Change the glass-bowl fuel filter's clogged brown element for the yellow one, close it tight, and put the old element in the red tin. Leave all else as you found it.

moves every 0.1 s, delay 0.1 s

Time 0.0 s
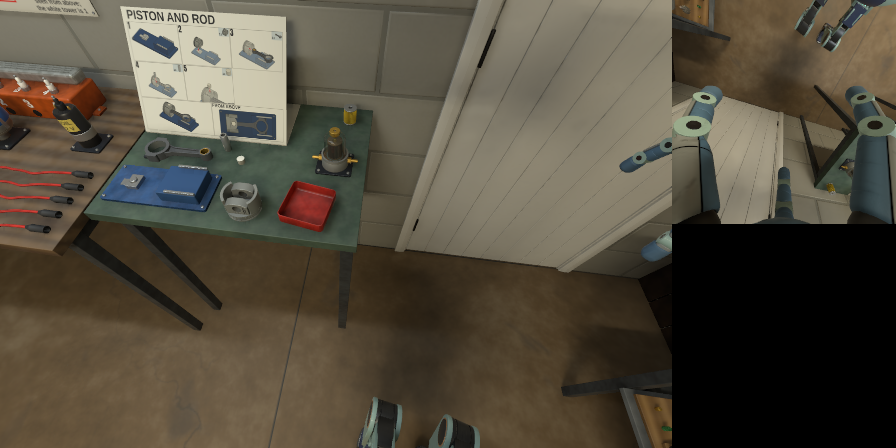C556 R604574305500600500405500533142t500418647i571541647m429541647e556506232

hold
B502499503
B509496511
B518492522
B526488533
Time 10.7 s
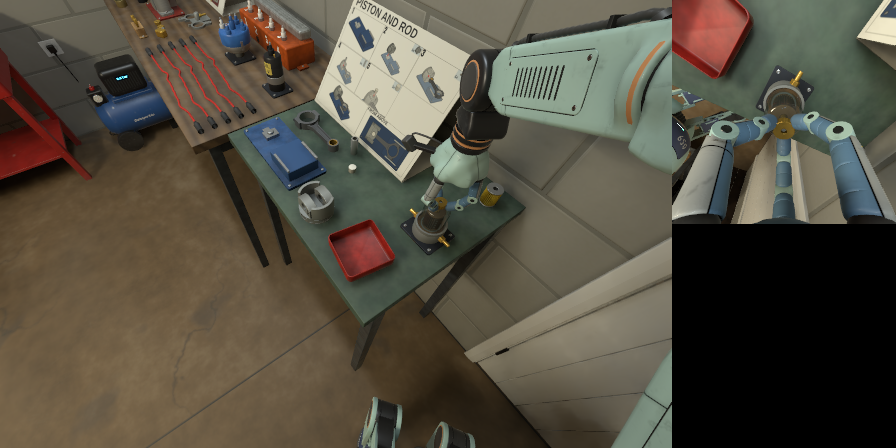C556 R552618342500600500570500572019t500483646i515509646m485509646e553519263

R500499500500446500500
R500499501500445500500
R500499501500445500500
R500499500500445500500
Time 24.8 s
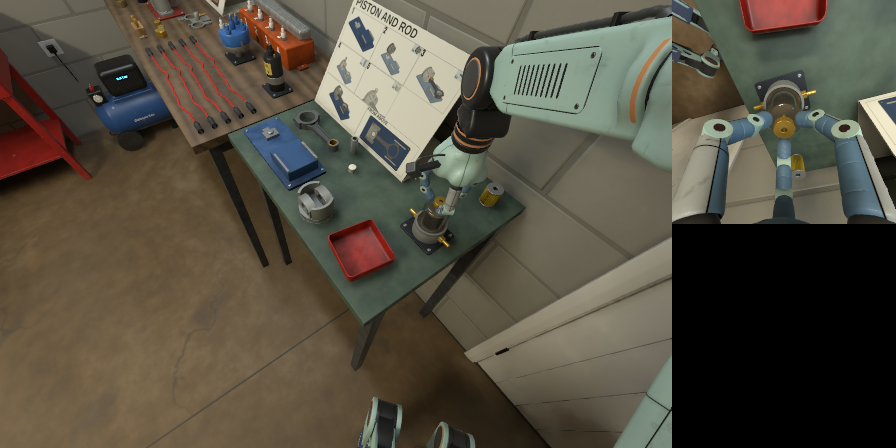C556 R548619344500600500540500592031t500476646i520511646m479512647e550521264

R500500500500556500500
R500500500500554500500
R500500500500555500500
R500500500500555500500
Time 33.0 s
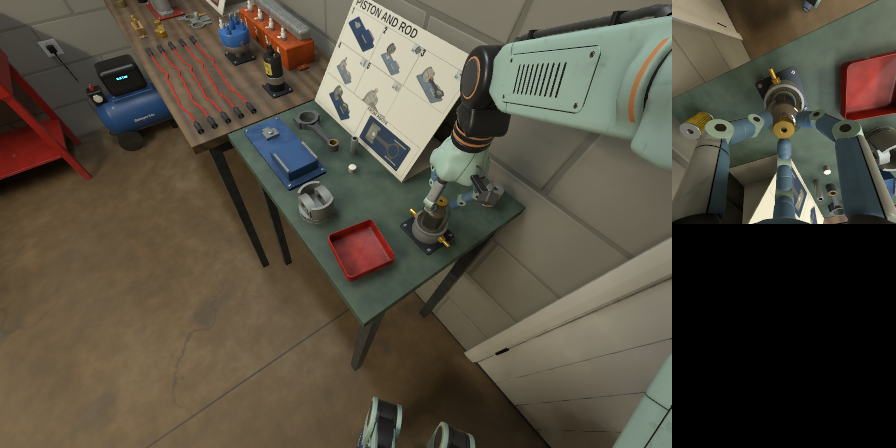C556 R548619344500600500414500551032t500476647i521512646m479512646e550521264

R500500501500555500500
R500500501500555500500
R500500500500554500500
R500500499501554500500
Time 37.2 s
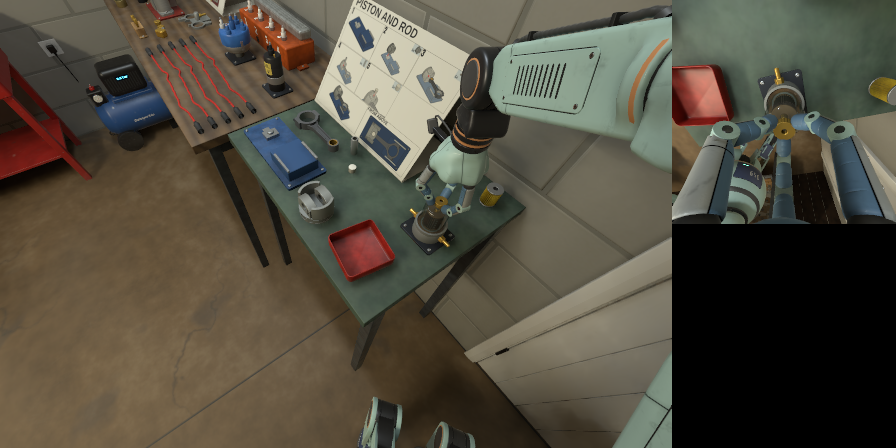C556 R552617342500600500600500506020t500483646i515509646m484509645e553519262

R501499500500445500500t500521489
R501499500500445500500
R500499500500445499500
R500499501500444499500
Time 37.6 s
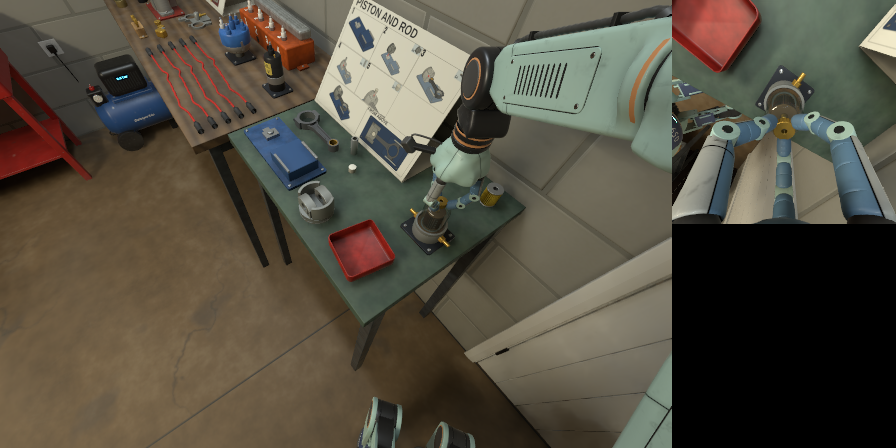C556 R552617342500600500563500578019t500483646i515509646m484509645e553519262

R501499501500445500500
R501499501500445500500
R500499501500445500500
R500499501500445500500
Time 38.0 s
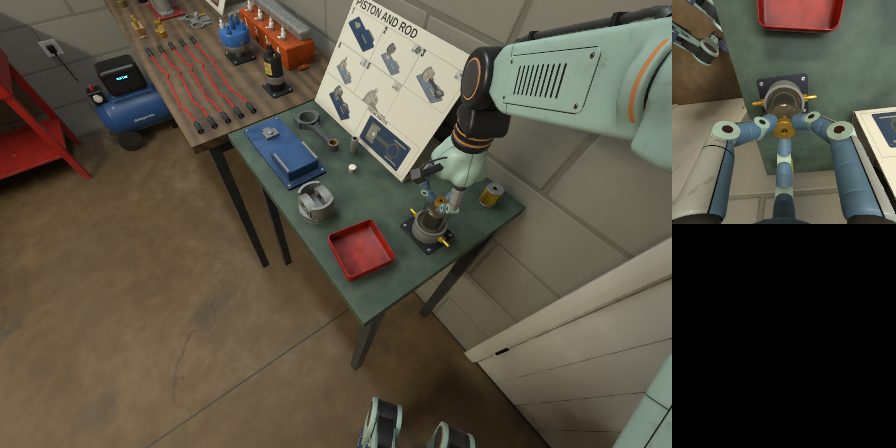C556 R548619344500600500485500599019t500483646i515509646m484509645e550521264

R500499501500445500500
R500499501500444500500
R500499501500446500500
R500499501500445500500
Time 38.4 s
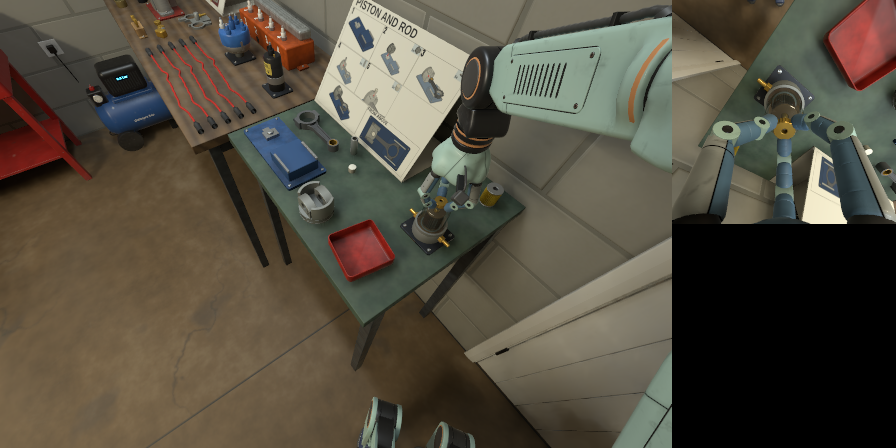C556 R548619344500600500417500555019t500483646i515509646m485509645e550521264

R499499501501445500500
R499499500501444500500
R499499500500446500500
R499499500500445500500
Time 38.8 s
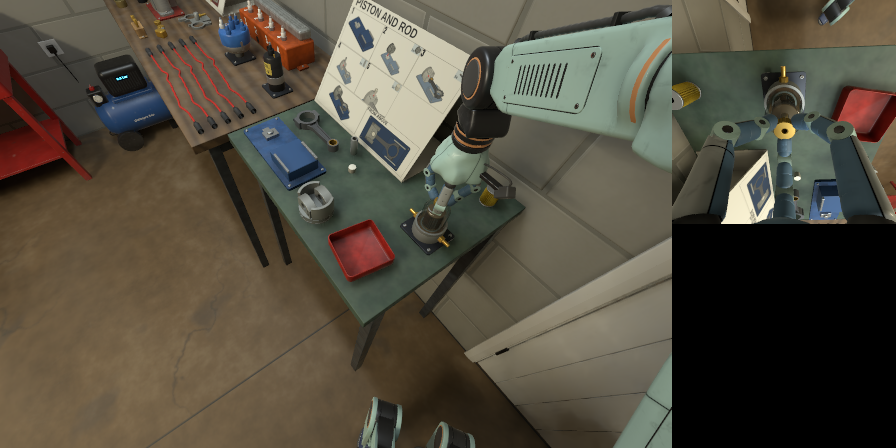C556 R548619344500600500403500475019t500483646i516509646m485509645e550521264

R499499500500445500500
R499499500500445500500
R500499500500457500500
R500499500500479500500m523486485
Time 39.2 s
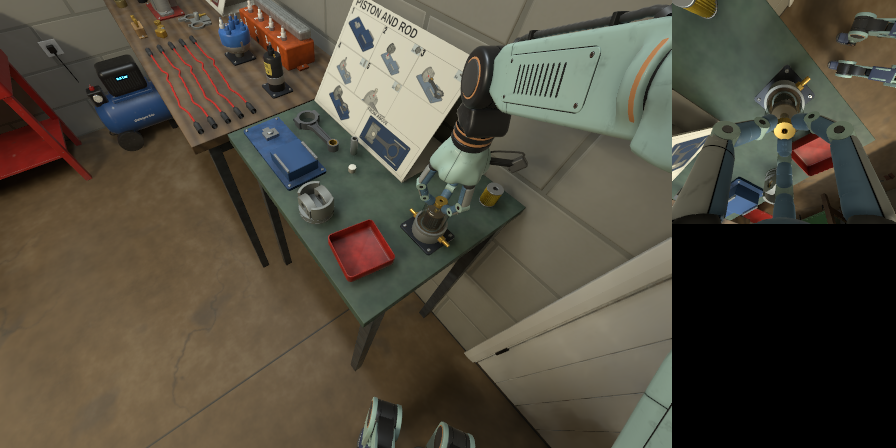C556 R548619344500600500450500413019t500483646i516509646m485510645e549521264

hold
hold
hold
hold
hold
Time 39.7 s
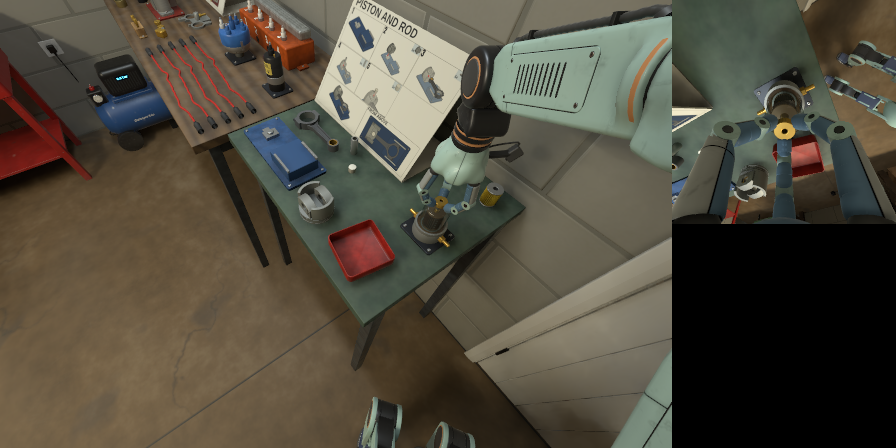C556 R552617342500600500459500409021t500483646i516509646m484510646e553519262

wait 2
Rt500511495i487492493m512492493
Rt500499500i499500500m501500500
Rt500498500i502501500m498501500
Rt500496500i503502500m497502500
Rm497501500
Rm498501500
Rt500498500i501501500m499500500
Rt500498500i501501500m499500500
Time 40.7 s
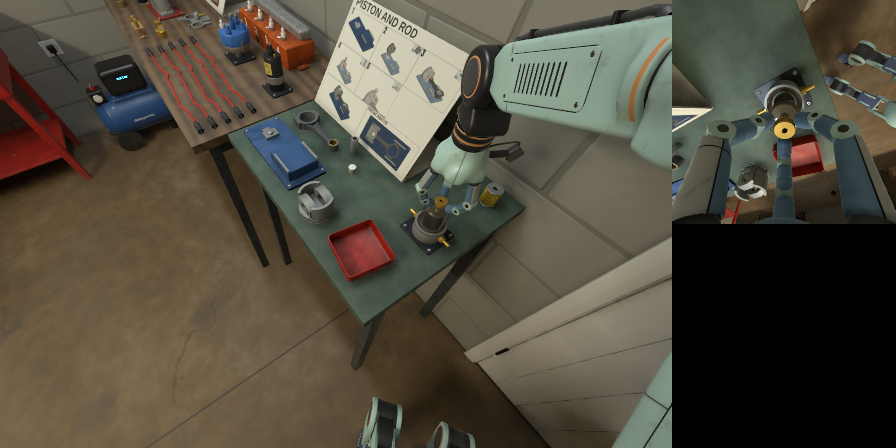C556 R548619344500600500459500409028t500478646i519511646m481512646e550521264

R500500499500512500500t500498500i501501500
R500500500500534500500
R500499500500550500500t500499500
R500500500500554500500i501500500
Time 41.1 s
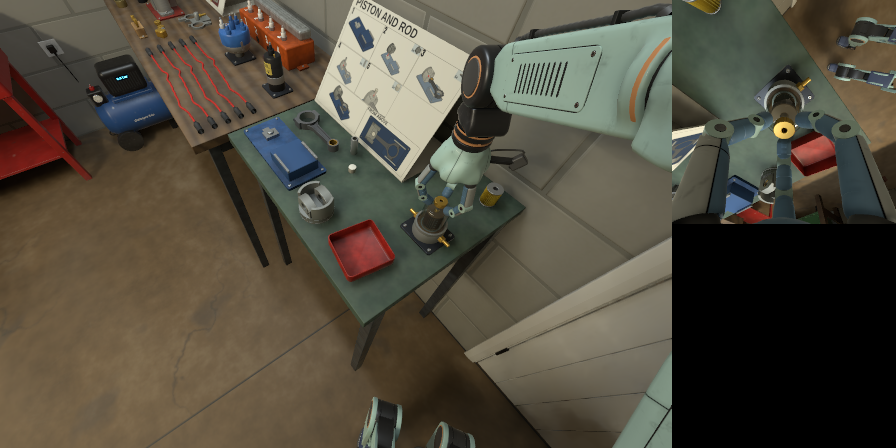C556 R548619344500600500425500434031t500476646i520512646m480511646e550521264

R500500500500555500500
R500500500500556500500
R500500500500555500500
R500500500500554500500
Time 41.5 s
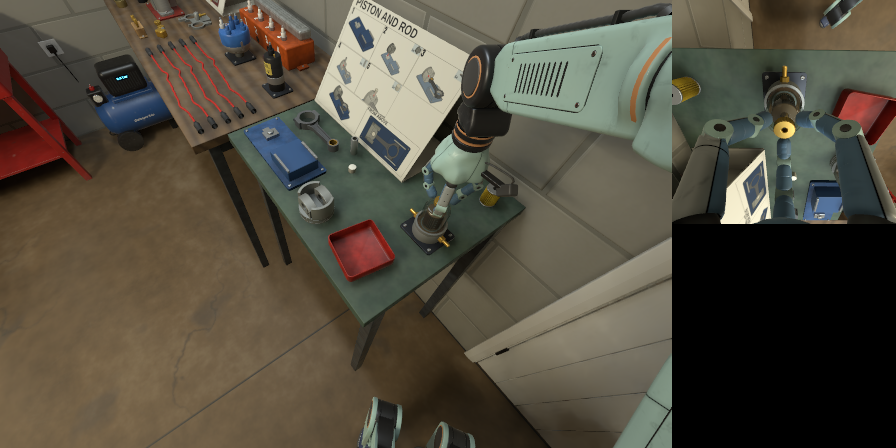C556 R548619344500600500401500512031t500476646i521512646m480511646e550521264

R500500500500555500500
R500500500500555500500
R500500500500554500500
R500500500500555500500
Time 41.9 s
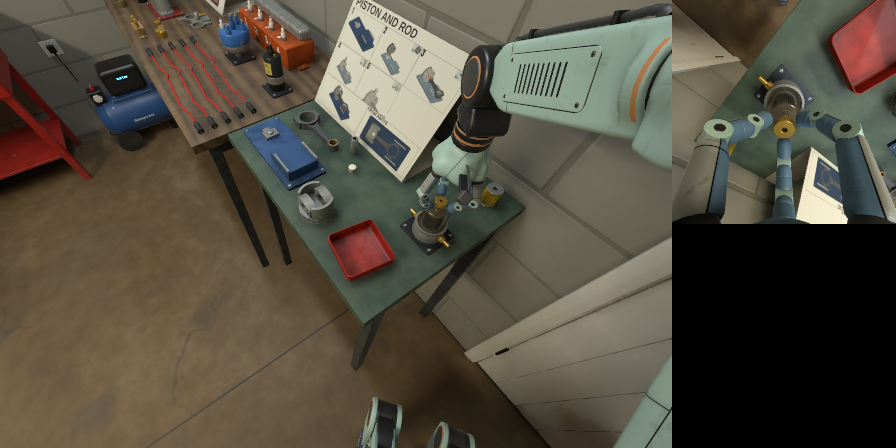C556 R548619344500600500441500581031t500476646i521512646m480511646e550521264

R500500500500556500500
R500500500500555500500
R500500500500555500500
R500499500501555500500
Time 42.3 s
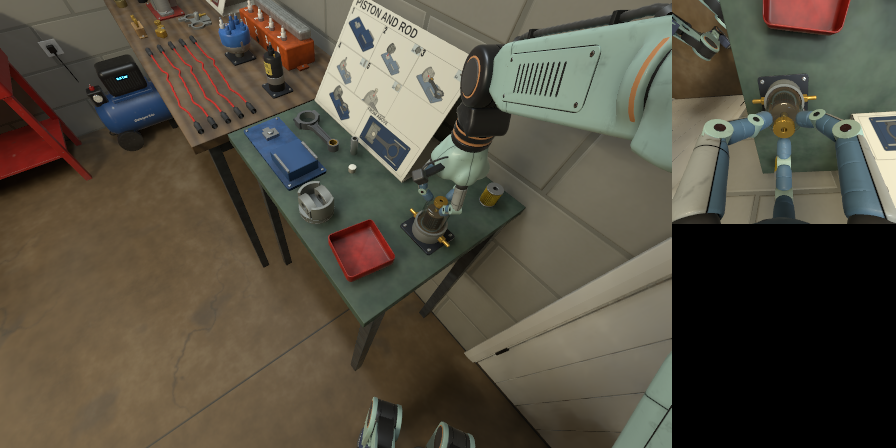C556 R548619344500600500521500598031t500476646i521512646m480511646e550521264

R500499500501555500500
R500500500500555501500
R500500500500555501500
R500500500500554500500
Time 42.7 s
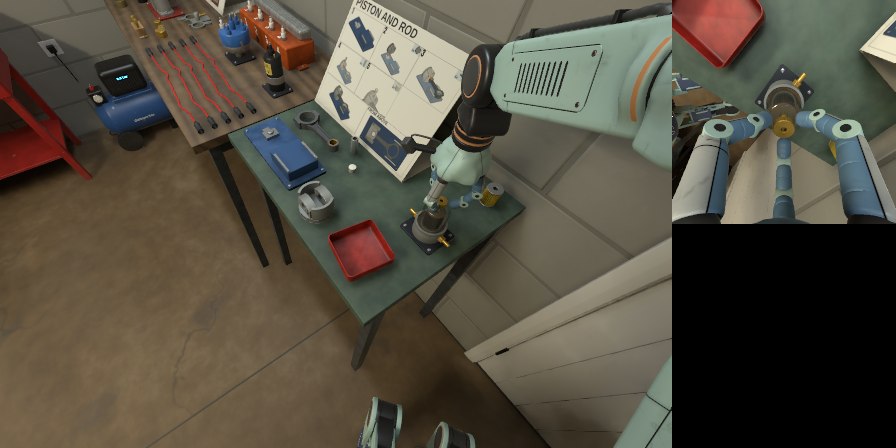C556 R548618344500600500586500550031t500476646i521512646m480511646e550521264

R500500500500555500500
R500500500500555500500
R500500500500555500500
R500500500500555500500
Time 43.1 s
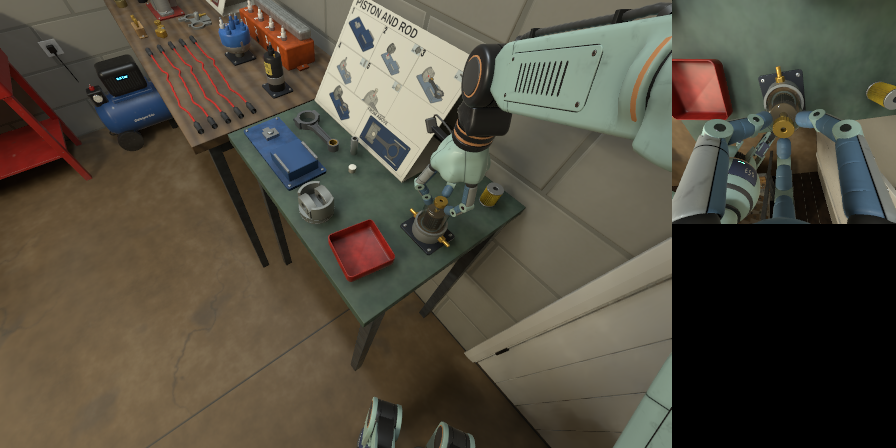C556 R548618344500600500596500471031t500476646i521512646m480511646e550521264

R500500500500555500500
R500500500500554500500
R500500500500543500500
R500500500500520500500
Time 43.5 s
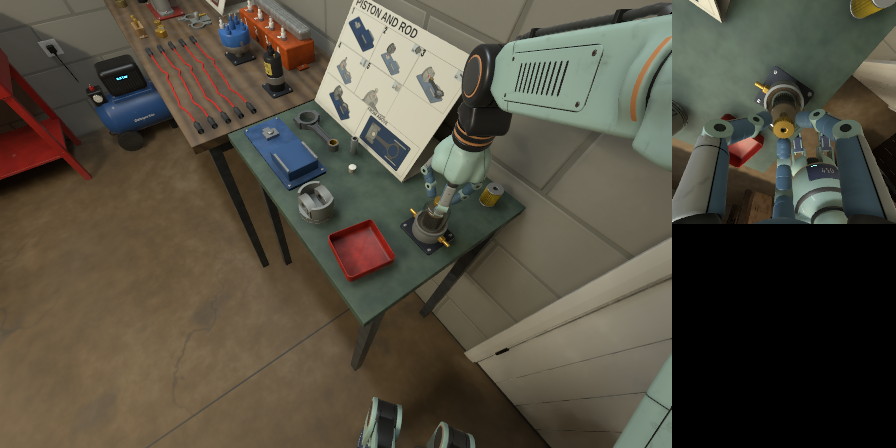C556 R548618344500600500549500413031t500476646i521512646m480511646e550521264

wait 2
R500500500500500500500
hold
Rt500505500i496498500m503498500
hold
Rt500505500
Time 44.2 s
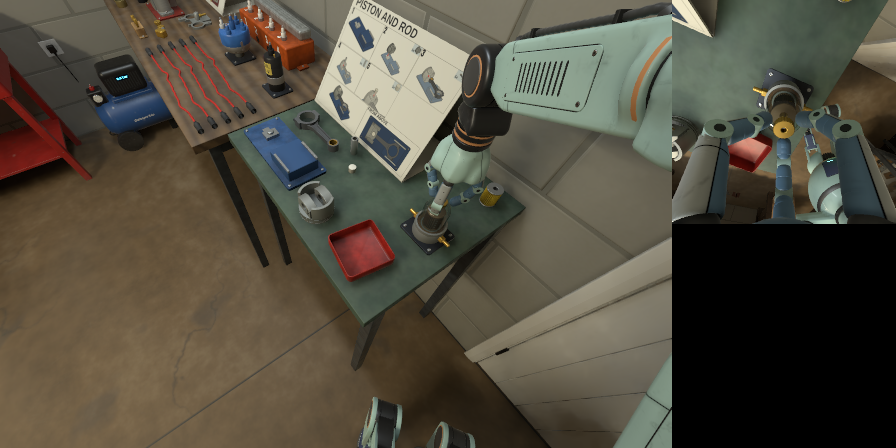C556 R548618344500600500545500411028t500478646i520511646m481511646e550521264

Rt500505500i496498500m503498500
Rt500499500i496498500m503498500
Rt500499500i496498500m499501500
Rt500508496i491495495m509495495
Rt500517493i482490489m518490490
Rt500517492i482489488m519489489
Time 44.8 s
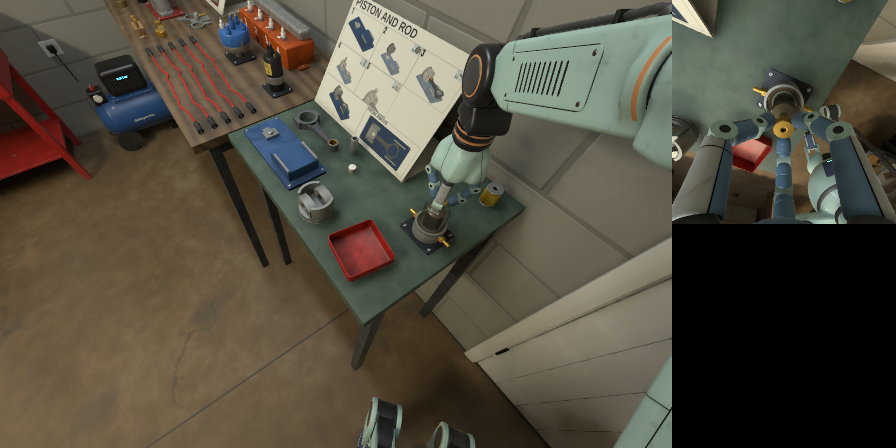C556 R548618344500600500545500411021t500482646i515509646m483509646e550521264

Rt500515493i483490489m518490490
R500499500500488500500
R500499500500466500500
R499499499500450500500
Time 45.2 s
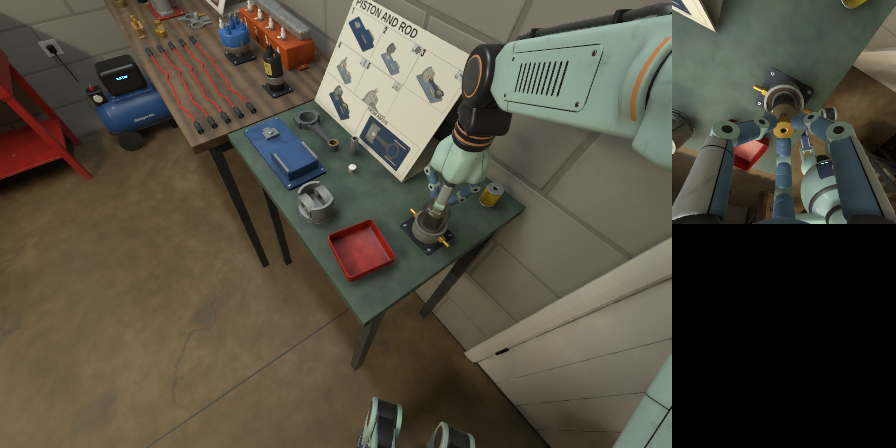C556 R552616342500600500565500424019t500483646i515509646m484509646e553519262

R500499499500446500500t500516492i482489489m519490489
R500499500500444500500t500518491i479487487m521489488
R500499500500445500500t500520489i477486484m523487485
R500499499500444500500i476485483m525486484
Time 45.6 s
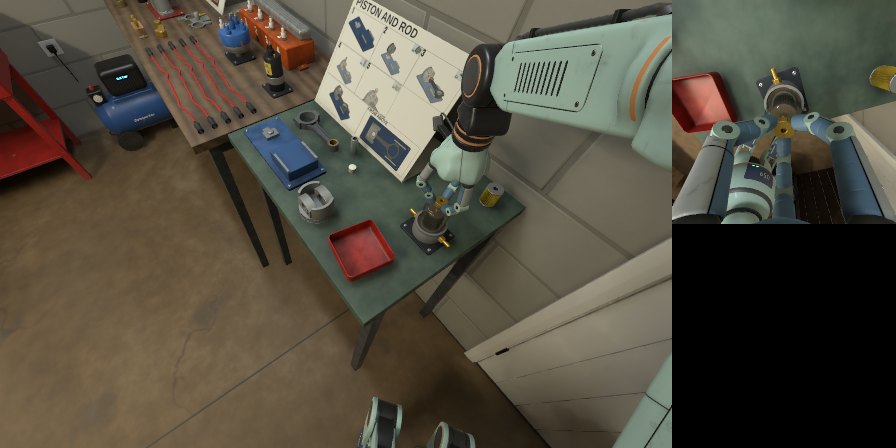C556 R552616342500600500600500496019t500483646i515509646m484509645e553519262

R500499499500445500500t500520489
R500498500500445500500m525487484
R500498500500444500500
R501498500500446500500
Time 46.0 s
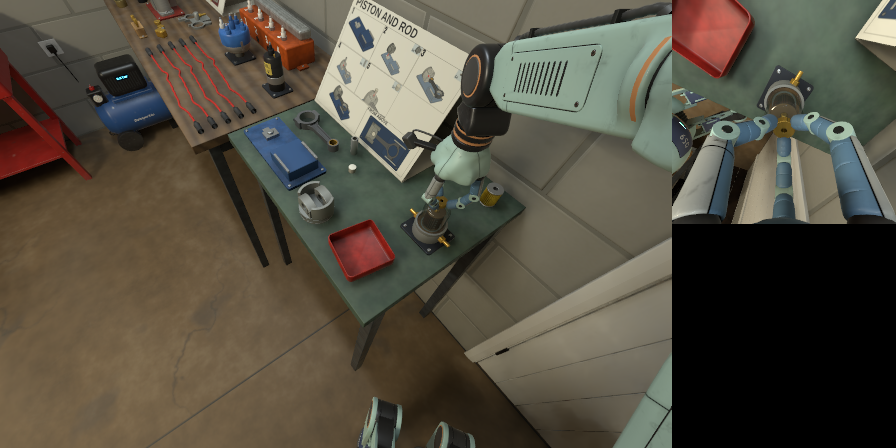C556 R552616342500600500570500571019t500483646i515509646m484509645e553519262

R501498500500445500500
R500498500500445500500
R500498500500445500500
R500498500500445500500
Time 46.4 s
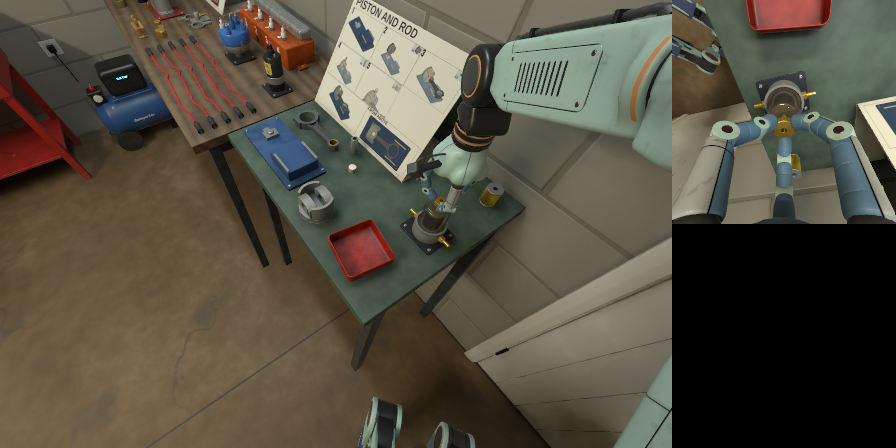C556 R552616342500600500495500600019t500483646i515509646m485509645e553519262

R500498500500444500500
R500498500500445500500
R500498501500445500500
R500497501500444500500
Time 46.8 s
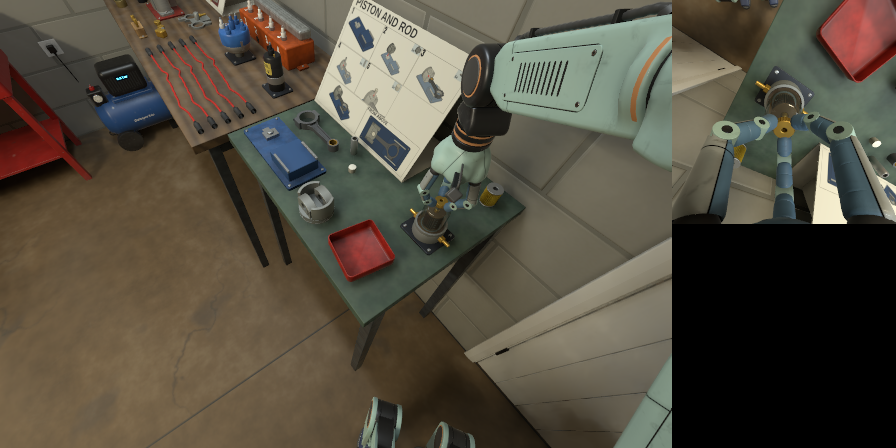C556 R552616342500600500423500564019t500483646i515508646m485510645e553519262

R500499500500444500500
R500500500500445500500i475487484
R500500500500446500500
R500500500500444500500
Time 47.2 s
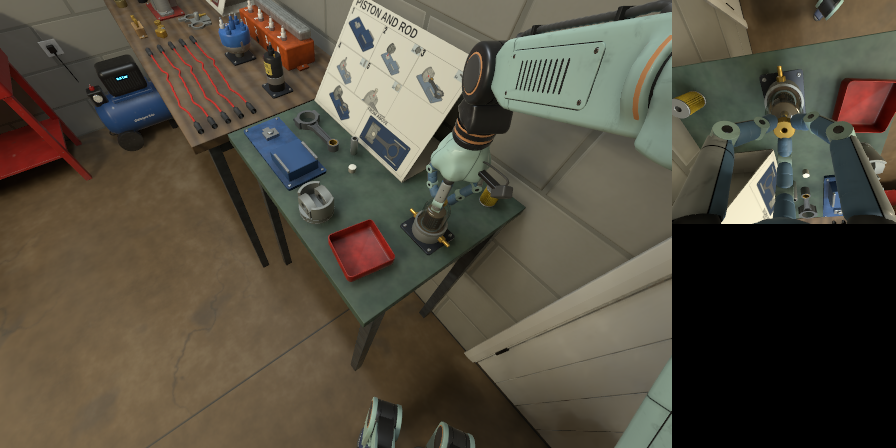C556 R548617344500600500401500487019t500483646i515509646m485510645e550520264

R500500500500444500500
R500500500500446500500
R500499500500445500500
R500499500500457500500
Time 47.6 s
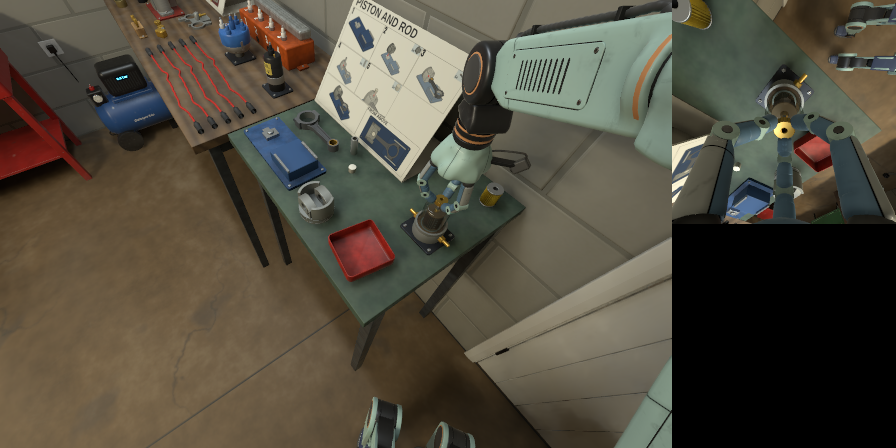C556 R548617344500600500444500417019t500483646i515509646m485510645e550520264

R500500500500480500500
hold
Rt500518490i478489486m521487487
Rt500514493i482491490m517490491
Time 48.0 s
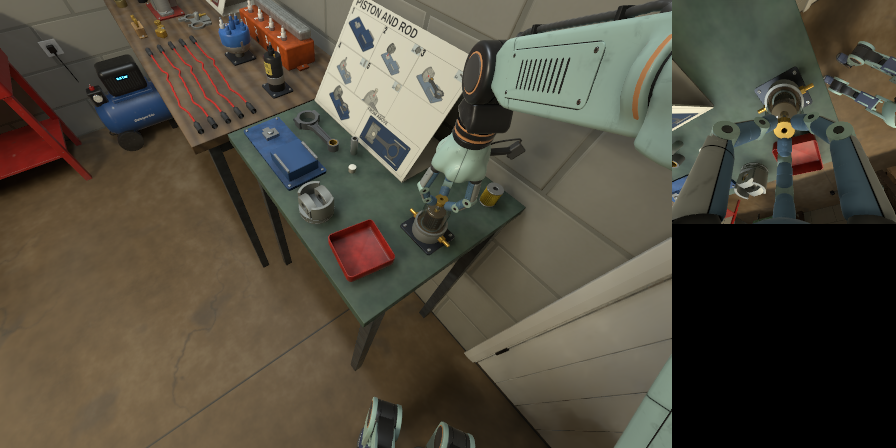C556 R548617344500600500459500409019t500483646i515509646m485510645e550521264

hold
R500499499m518490490
R500493499i483490490
R500486500
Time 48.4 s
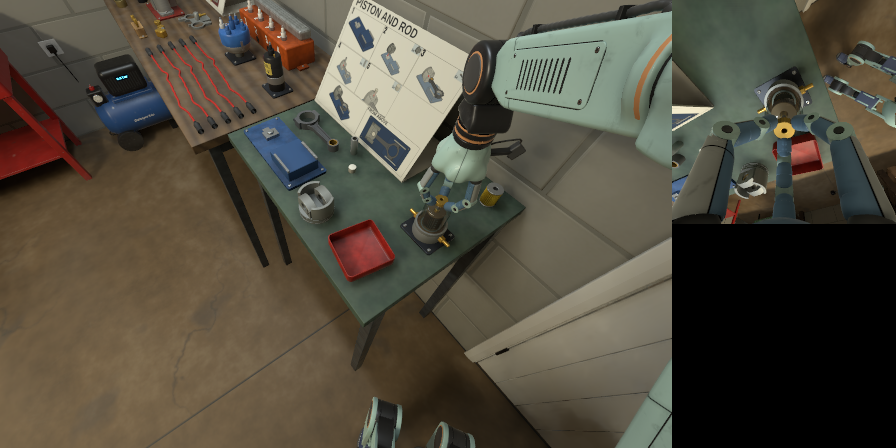C556 R552614342500600500459500409019t500483646i515510646m484510646e553518261

R501475503
R504471507500502500500
R509491518500505500500
R514516529500507500500t500516492i481489488m521489487
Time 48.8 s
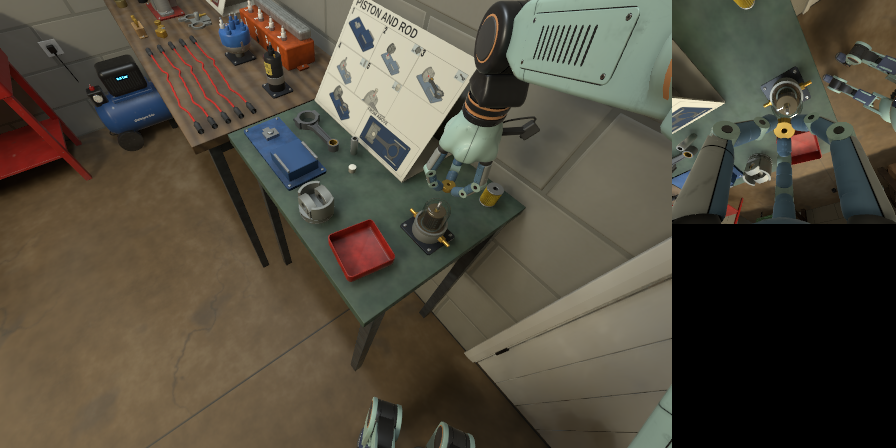C556 R550608348500600500456500410019t500483646i515510646m484510646e550521264

R516532532500508500500t500518490i478487486m524487485
R515536530500508500500t500520489i476486484m526486483
R514538527501507500500
R512539525501506500500
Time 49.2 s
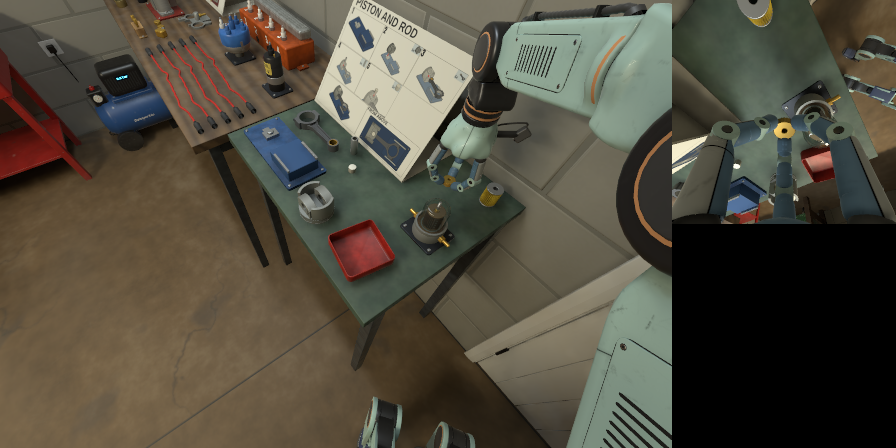C556 R560621359500600500446499416019t500484646i515509646m484510646e556530277

R509540518501505500500
R506539511
R503530504
R501522501
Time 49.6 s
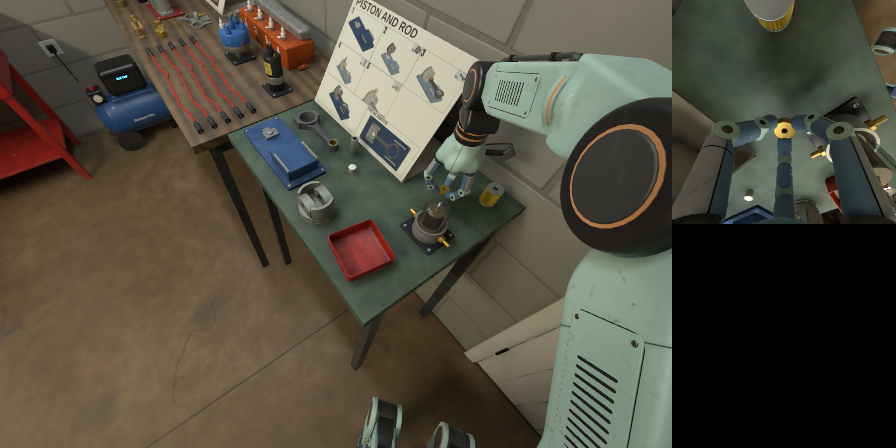C556 R563637364499600500443500418019t500484646i515509646m484510646e558539285

R500514500
R499510500t500514493i483490490m519490489
R499505500
R500501500
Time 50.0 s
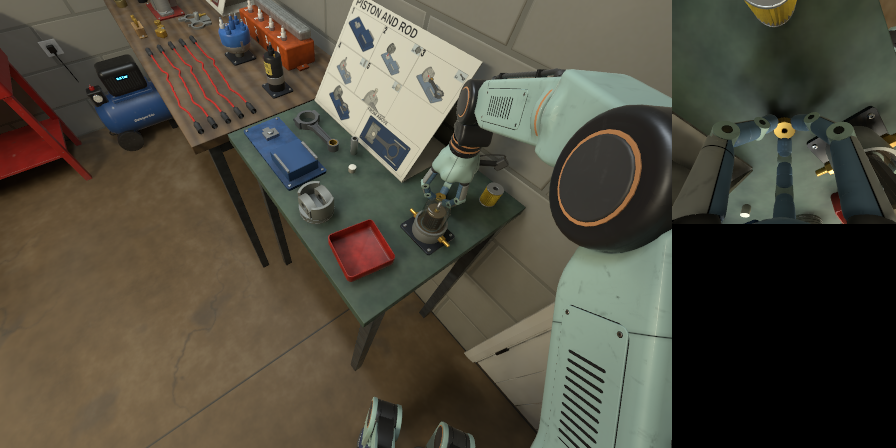C556 R563641365500600500443500418019t500483646i515509646m484510646e558541286

hold
hold
R500500500t500511495i487493493m514492492
Rt500504499i495498498m505497498
Rt500499500i501500500m499500500
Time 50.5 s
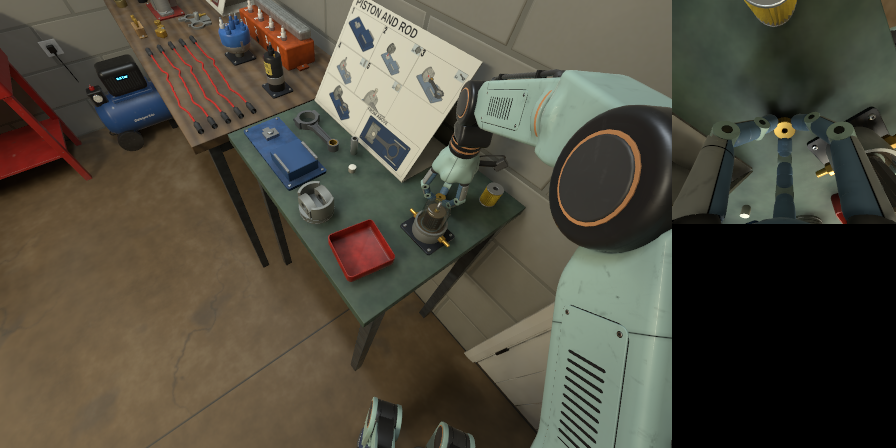C556 R560643366500600500442500418020t500483646i515510646m484510646e554542287

Rt500497500i502501500m497502500
Rt500495500i504502500m496503500
Rt500482500i515509500m485508500
Rt500475500i522512500m479511500
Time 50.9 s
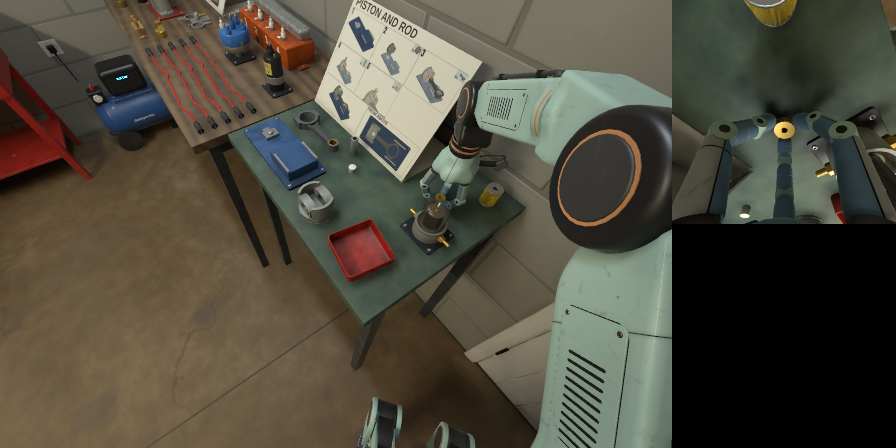C556 R560643366500600500442500418028t500479646i518511646m481512646e554543287

Rt500480500i518510500m483509500
Rm490505500
hold
R500499500
